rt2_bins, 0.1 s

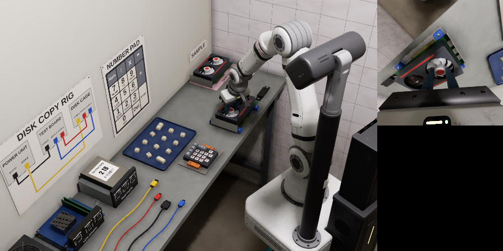R 520 -75 71, 28 -6 -96, 20 98 0, 28. Base. Camera -601 993 1328, 60 -46 -66, -63 -77 -4

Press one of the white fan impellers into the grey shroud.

0 128 128 126 128 128 128 163 128 128 128
